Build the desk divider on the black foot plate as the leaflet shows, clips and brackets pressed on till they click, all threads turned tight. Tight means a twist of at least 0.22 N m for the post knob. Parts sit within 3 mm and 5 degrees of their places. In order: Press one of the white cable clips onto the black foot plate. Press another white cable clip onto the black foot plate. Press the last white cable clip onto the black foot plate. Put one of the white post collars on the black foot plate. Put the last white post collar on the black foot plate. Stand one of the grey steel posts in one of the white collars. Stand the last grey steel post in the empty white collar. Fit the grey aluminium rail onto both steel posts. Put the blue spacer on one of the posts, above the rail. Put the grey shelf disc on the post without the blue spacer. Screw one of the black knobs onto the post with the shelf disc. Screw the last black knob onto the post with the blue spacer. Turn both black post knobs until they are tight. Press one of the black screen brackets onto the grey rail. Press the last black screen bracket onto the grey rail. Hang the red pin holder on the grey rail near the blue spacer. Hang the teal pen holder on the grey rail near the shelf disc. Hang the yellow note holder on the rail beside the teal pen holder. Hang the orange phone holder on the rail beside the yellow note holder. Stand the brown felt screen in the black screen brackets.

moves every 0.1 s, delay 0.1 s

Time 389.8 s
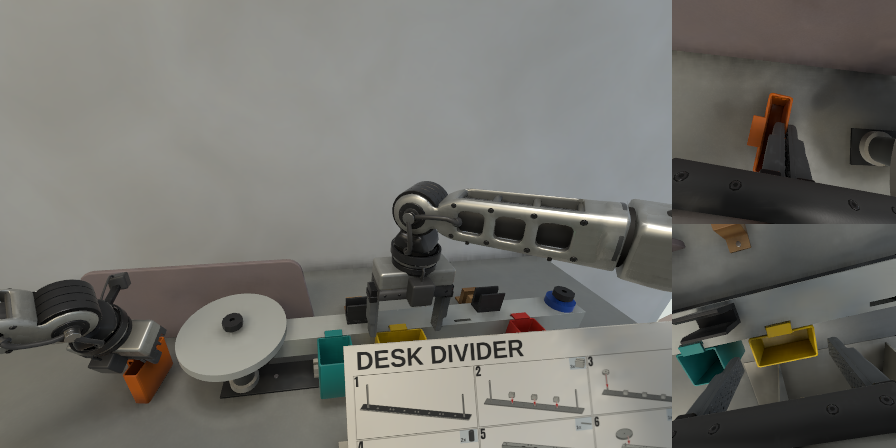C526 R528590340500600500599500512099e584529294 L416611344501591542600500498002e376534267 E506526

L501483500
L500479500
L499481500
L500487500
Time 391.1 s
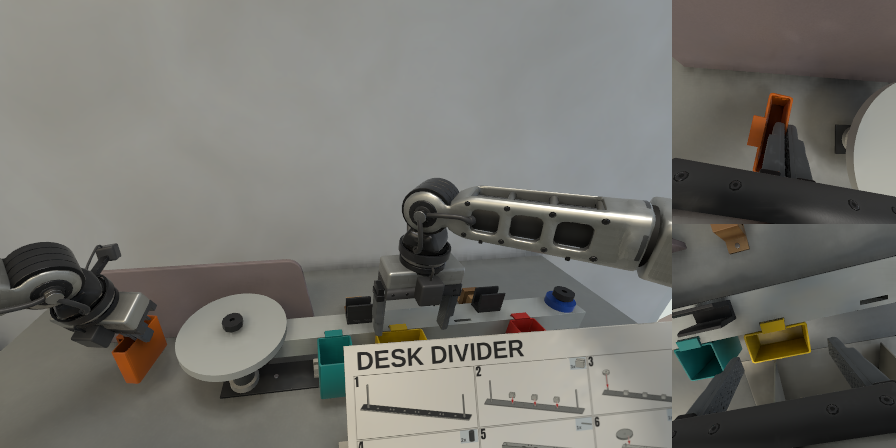C526 R532587339499600504599500513099e588527292 L416596344503591542600500493002e375532262 E506526

R532472488513497503500 L503449499500511500500
R535469486514497503500 L508447497500513500500
R535468486514497502500 L514448495500515500500
R535468486514497502500e536493457 L526455491500516500500e504486507
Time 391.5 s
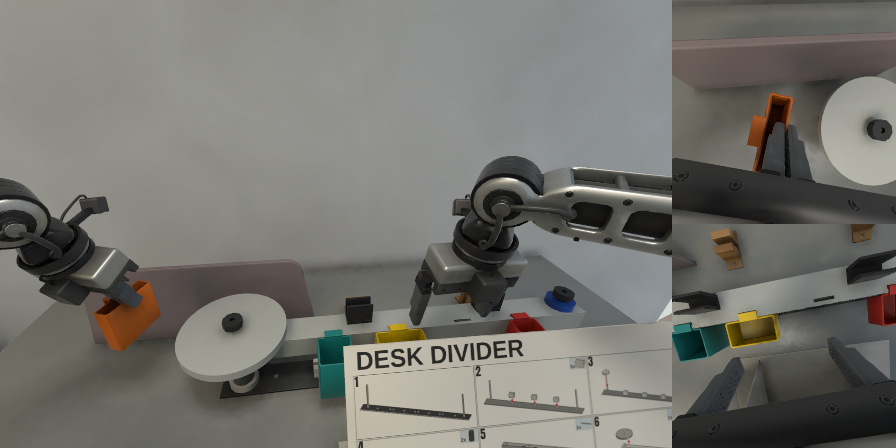C526 R545575334495597523599501517099e606523279 L418575344510591541597500477002e374530260 E506526

R535468487514497503500 L538465487500516500500e506484511
R535468487513497503500 L547478483500515500500e507485513
R534469487513498502500 L551490481500514500500
R528474488511498502500 L553496481500513500500
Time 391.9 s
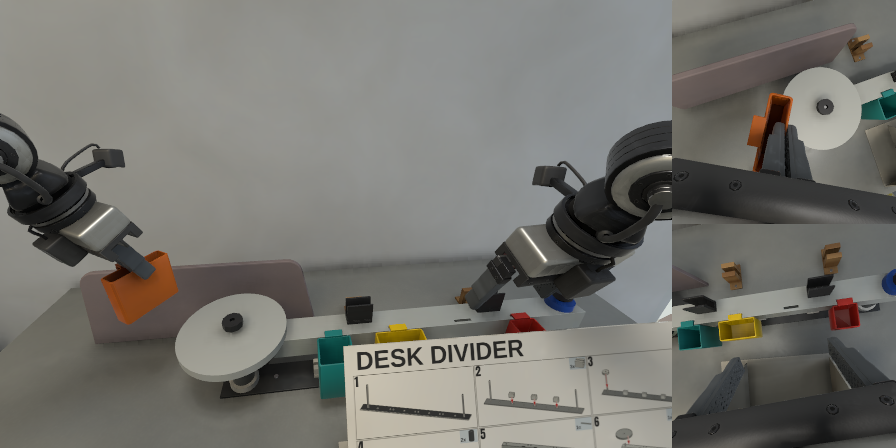C526 R560561328490590542598501522099e620522259 L433560338519591538589500455002e376524264 E506526

R523479491509498502500 L554499482500512499500
R516486495506499501500 L555501485500512499500
R509492497503499500500 L555501487500512500500e522481528
R504496498501500500500 L555500490500512500500e527479530
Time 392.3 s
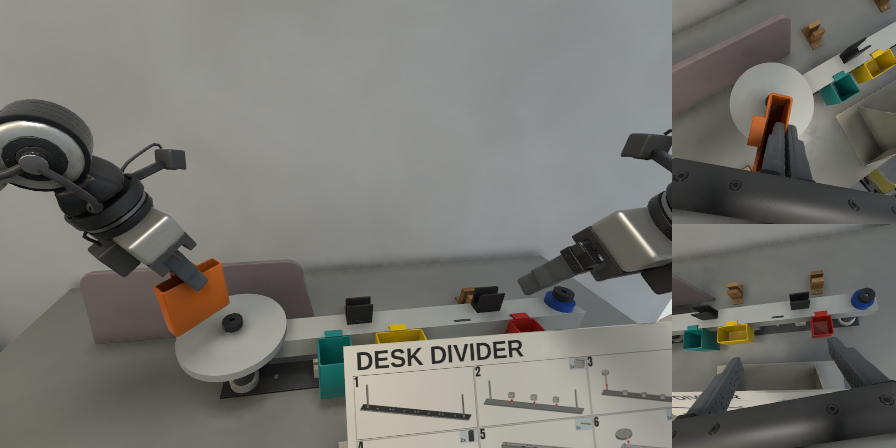C526 R570552324486583554597500524099e627525245 L456559330526590534579500439002e382519273 E506526

L556499493500512499500
R500500500500500500500 L556500496499512499500
L556500499500513500500
L556501501500513500500e542489529
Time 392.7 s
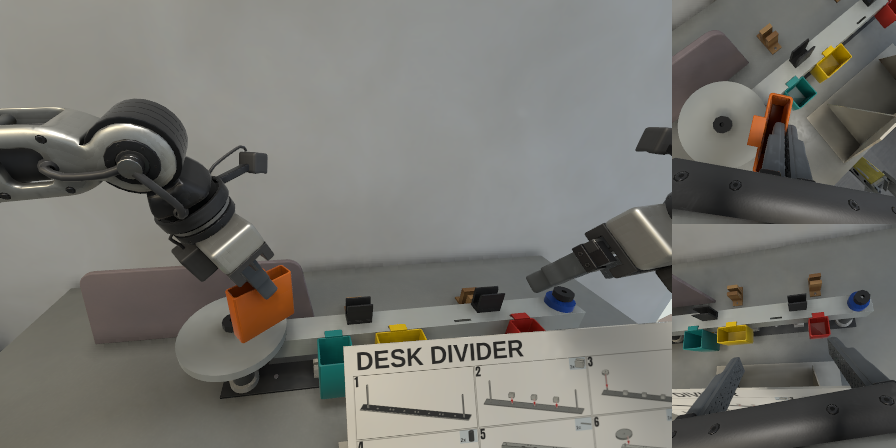C526 R571551323486582555597500524099e627525243 L481559327532591528567499426002e395511287 E506526

L556503503500512499500e544493527
L555506506500512499500e545498525
L554508509501512499500
L553511512501512499500
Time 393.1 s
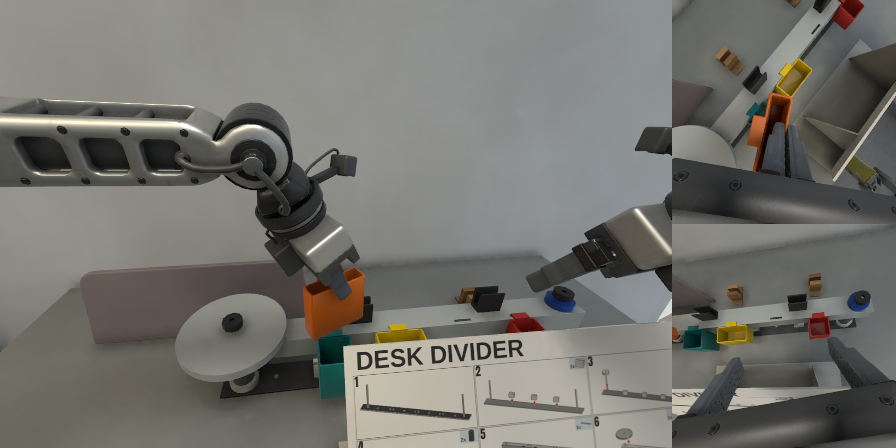C526 R571551323486582555597500525099e627525243 L505560328536591521552499414002e415508300 E506526

L551513515501512500500
L550515517500512500500
L549517518500512499500
L548517519501512499500
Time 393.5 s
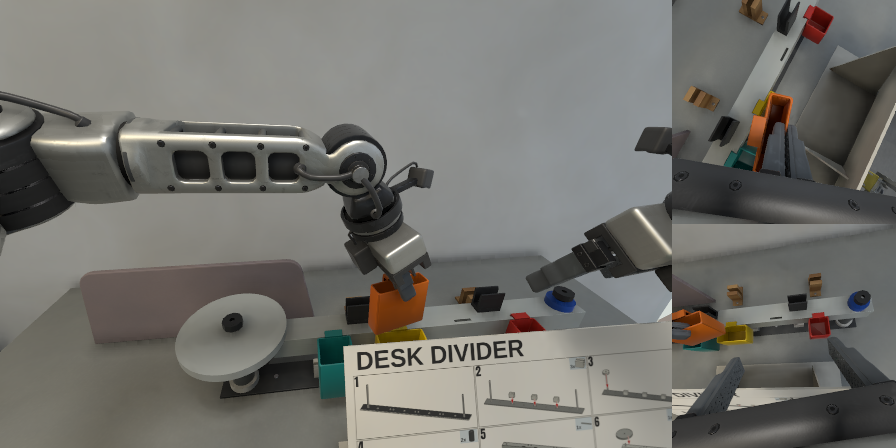C526 R571551323486582555597500525099e627525243 L528566334539591514535499406002e436513308 E506526

L547516519501512499500
L541515517501510500500
L533513514501508500500
R500500500 L522508511501506500500
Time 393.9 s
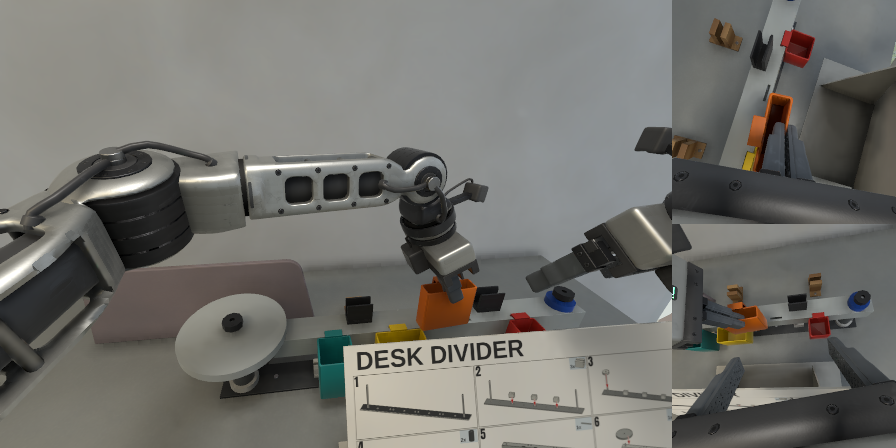C526 R571551323486582555597500525099e627525243 L548573341542591507518499402002e458523309 E506526

L512505507
L505502504500501500500
hold
hold
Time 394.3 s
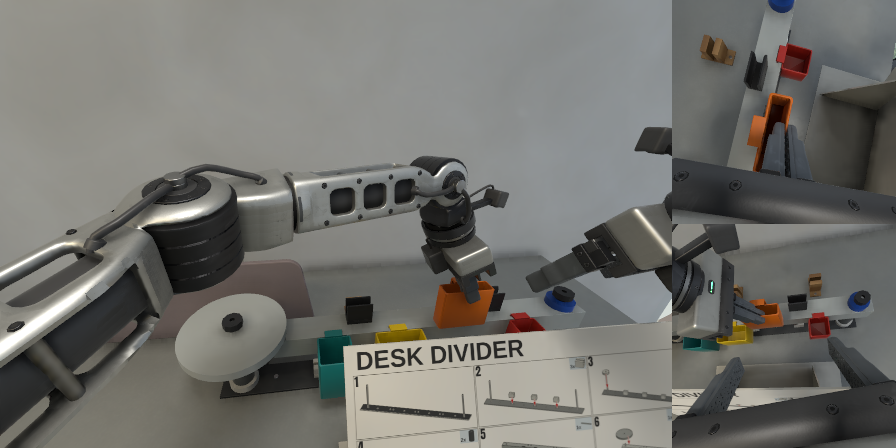C526 R571551323486582555597500525099e627525243 L555576343542591504512499401002e468527307 E506526

hold
hold
L502500499
L505501498
L510502495501500500500
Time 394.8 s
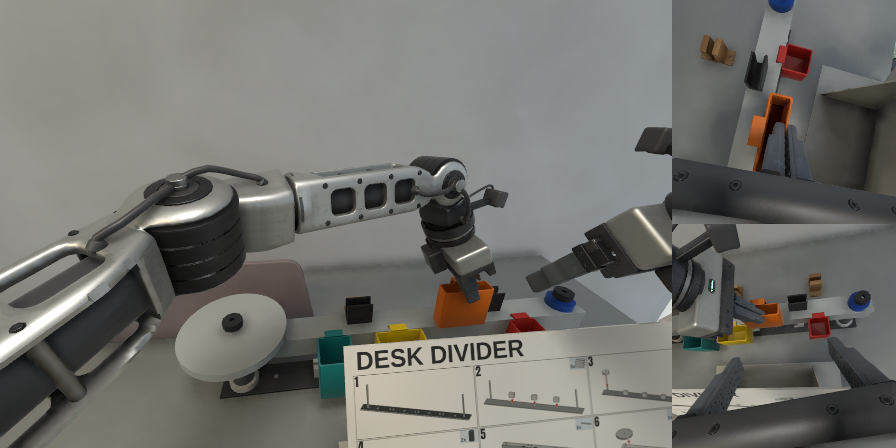C526 R571551323486582555597500525099e627525243 L555576344542591504512499401002e468527307 E506526

L512503493
L510502494
L507503496
L503506499
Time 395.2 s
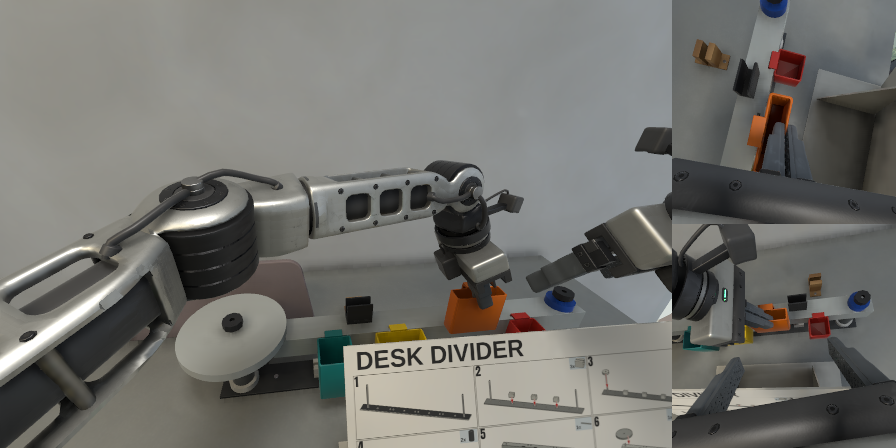C526 R571551323486582555597500525099e627525243 L560577341542591505512500401002e472527306 E506526

L501511500
L500520500
L500526499
L500523500
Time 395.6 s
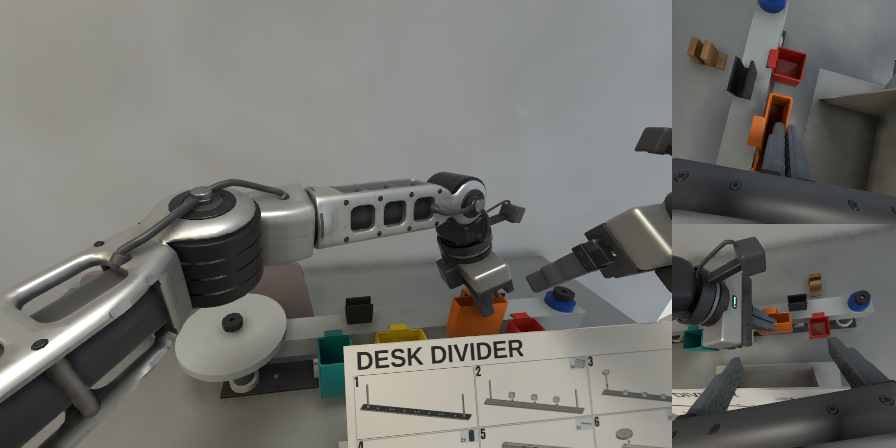C526 R571551323486582555597500525099e627525243 L561582341542591505512500401002e473530306 E506526

L500515500
L500507500
hold
L500500500
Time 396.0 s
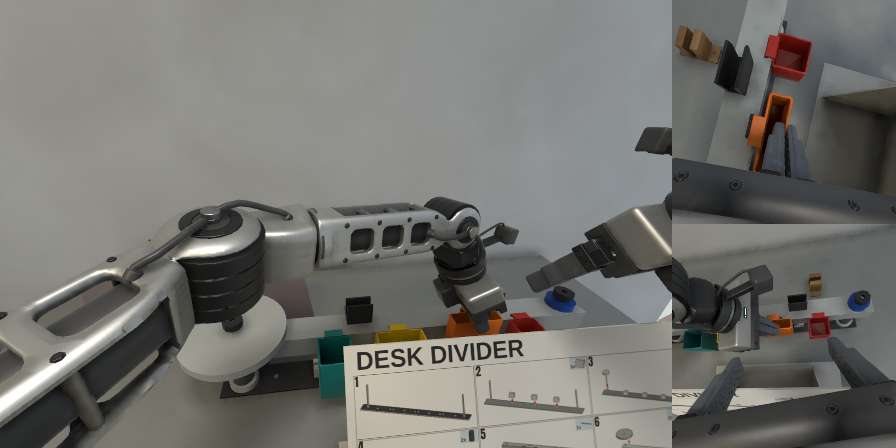C526 R571551323486582555597500525099e627525243 L561589341542591505512500401002e473534306 E506526

hold
L500500500
L500502503
L499504505
L499507505
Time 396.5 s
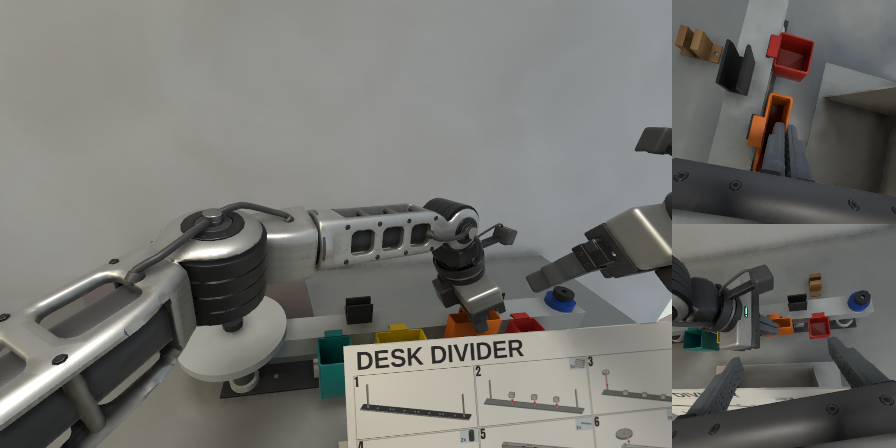C526 R571551323486582555597500525099e627525243 L561590342542591505512500401002e473534306 E506526

L500509504
L500509503
L500509502
L500508500
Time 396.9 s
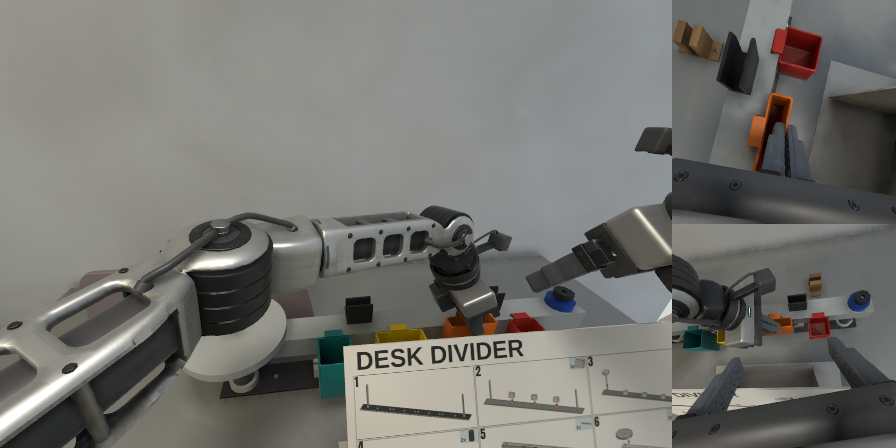C526 R571551323486582555597500525099e627525243 L560594343542591505512500401002e474536305 E506526

L500506500
hold
L500501500
hold
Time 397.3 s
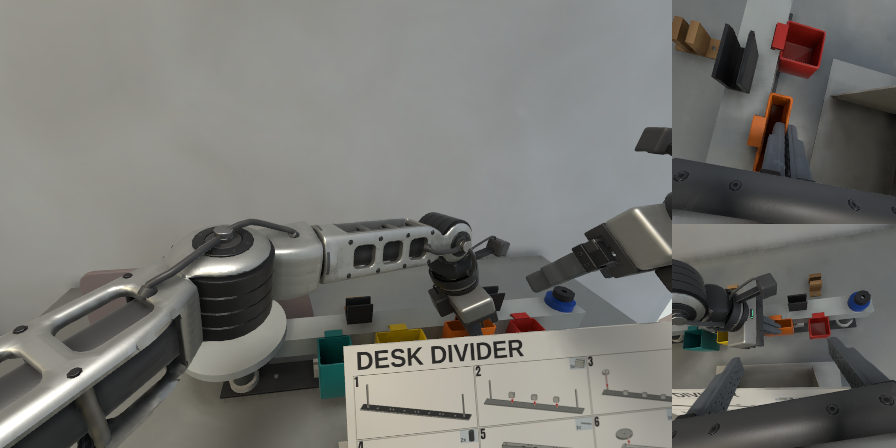C526 R571551323486582555597500525099e627525243 L560596343542591505512500401002e475538305 E506526

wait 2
L500503500
L500506500
L500508500
L500507500
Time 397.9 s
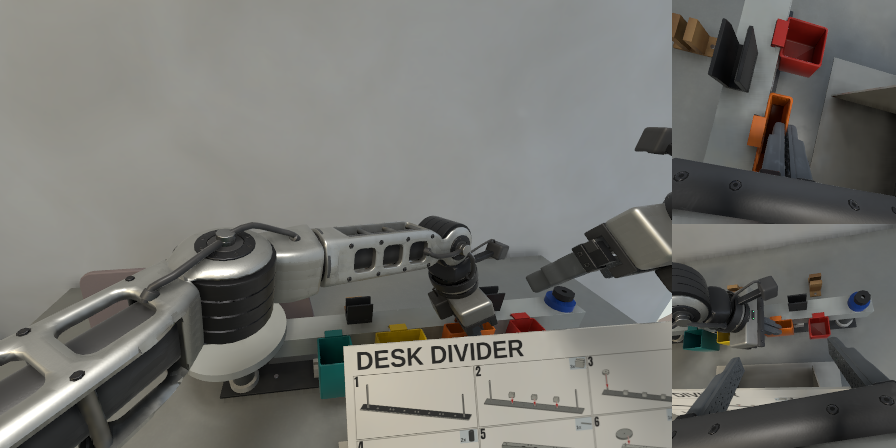C526 R571551323486582555597500525099e627525243 L560598343542591505512500401002e475539305 E506526

hold
hold
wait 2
L500501500499500500512
hold
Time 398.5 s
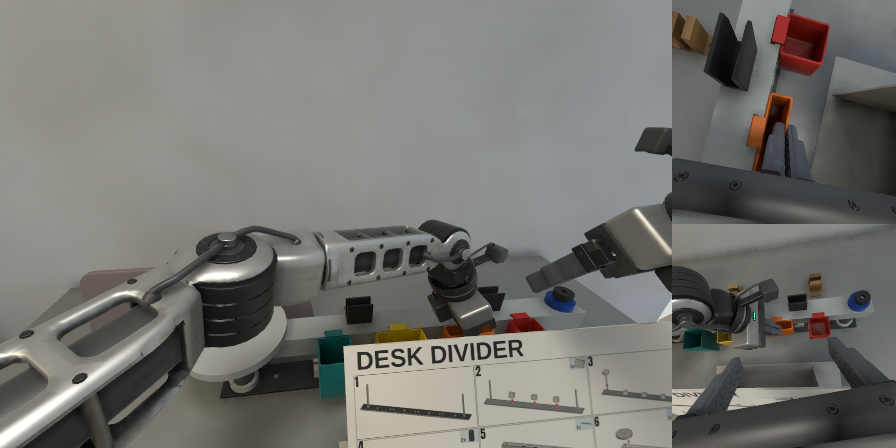C526 R571551323486582555597500525099e627525243 L561599343542591505512500401002e475539305 E506526

hold
L501499500
L500498500
L498495500
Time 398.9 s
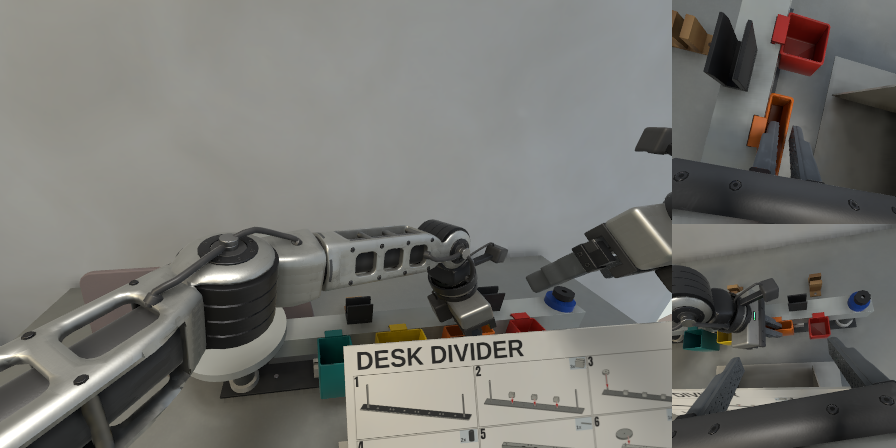C526 R571551323486582555597500525099e627525243 L561599343542591505512499401014e475540305 E506526

L495490499
L492481499
L490476499
L491479499
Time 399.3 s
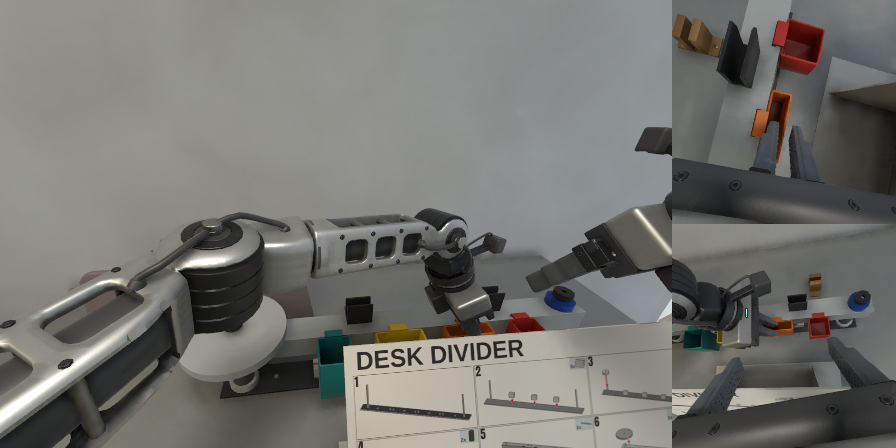C526 R571551323486582555597500525099e627525243 L558593343542591505512499401014e472537306 E506526

L494486499
L497493500
hold
L500500500
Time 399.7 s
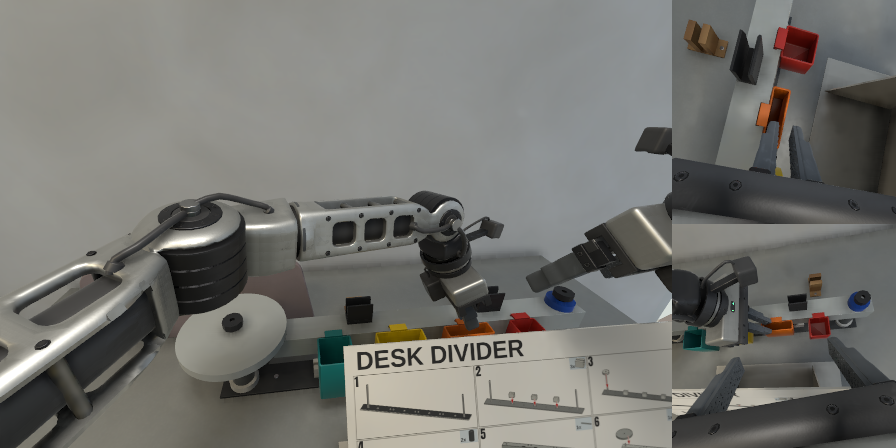C526 R571551323486582555597500525099e627525243 L556587342542591505512499401014e468533308 E506526

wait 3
L495499501
L489497502
L479493505
L471490507500501500536e471491506
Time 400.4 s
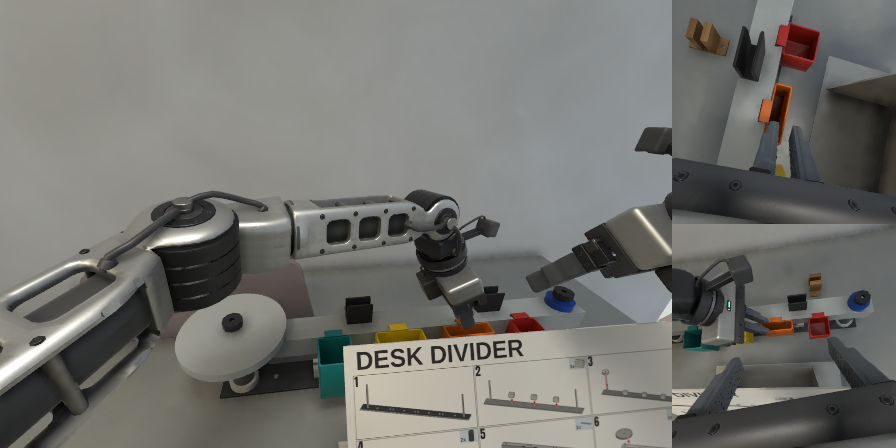C526 R571551323486582555597500525099e627525243 L554587343542591505512499401014e466532308 E506526

L460487510e462488506
L453486511500500500500
L450485511
L450485511
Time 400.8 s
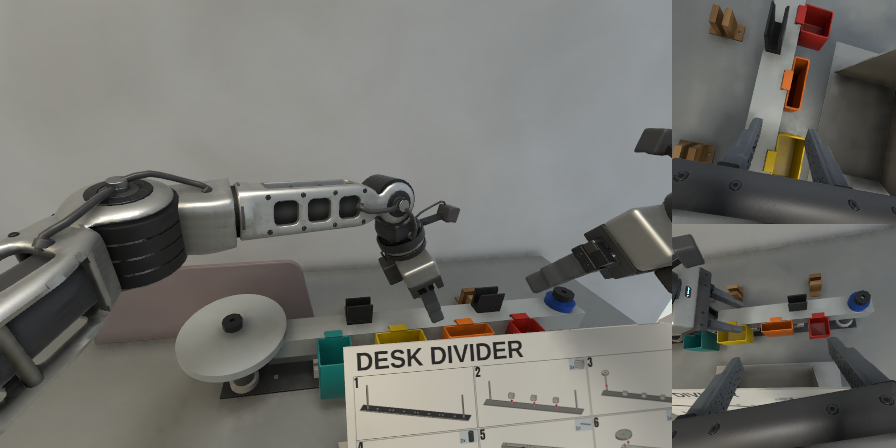C526 R571551323486582555597500525099e627525243 L537582347542590505512500401050e450528311 E506526

L449486512
L448489512
L448491512
L448492512
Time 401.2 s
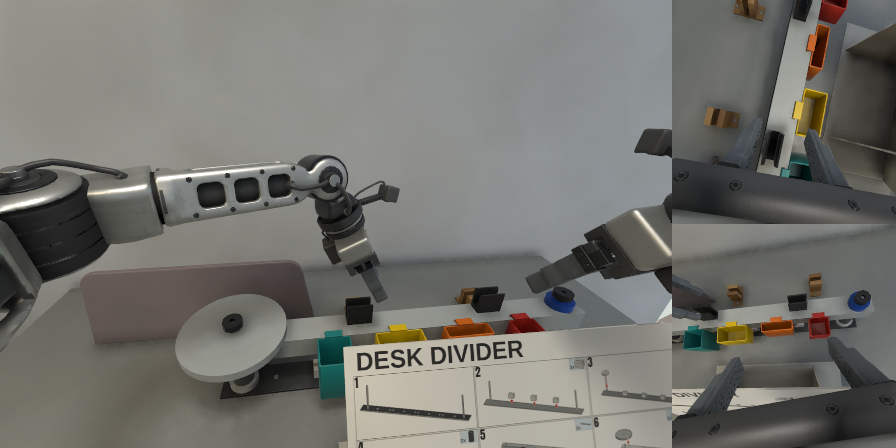C526 R571551323486582555597500525099e627525243 L515576352542590505512500401050e431526310 E506526

L448495512
L448497512
L448499512
L447500512e474502488
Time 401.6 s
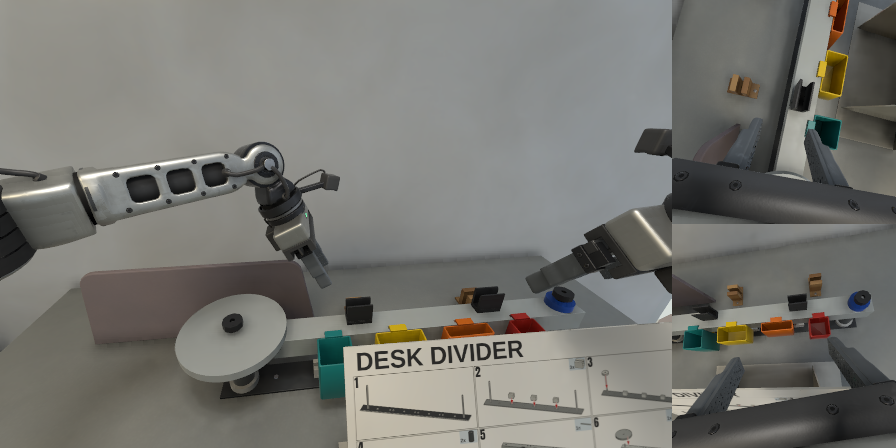C526 R571551323486582555597500525099e627525243 L492573357543590505512500401050e416527305 E506526

L447500512e477501488
L447500512e480502489
L447500512e483503490
L447500512e486502491
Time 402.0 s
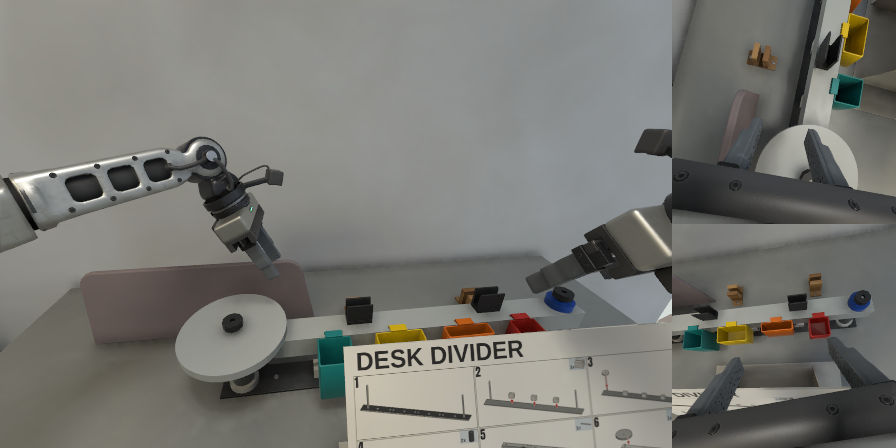C526 R571551323486582555597500525099e627525243 L469573362542590505512500401050e406528300 E506526

L447501512
L448500512
L448500512
L449500512
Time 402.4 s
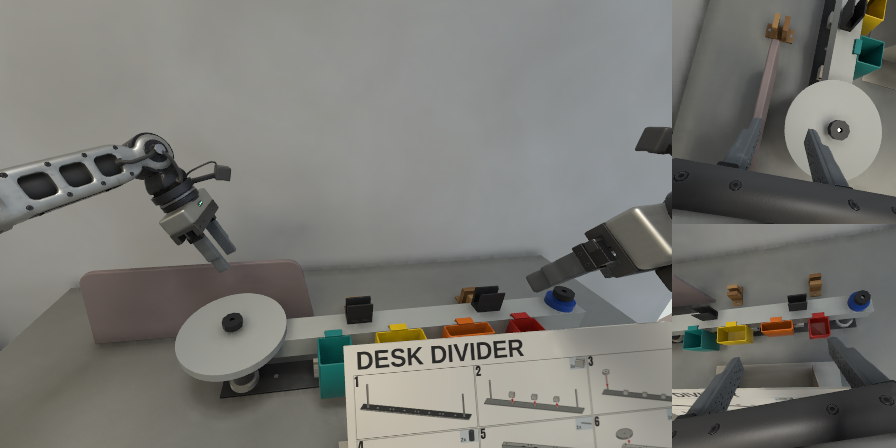C526 R571551323486582555597500525099e627525243 L446573368543590505512499401050e400529297 E506526

L456500511
L465500509
L476500506
L485500503
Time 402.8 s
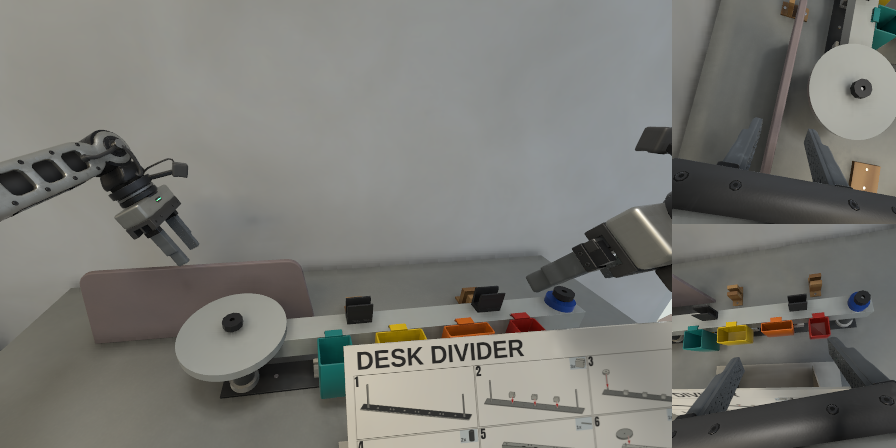C526 R571551323486582555597500525099e627525243 L427573372543590505512499401050e402530298 E506526

hold
hold
L500501500
hold
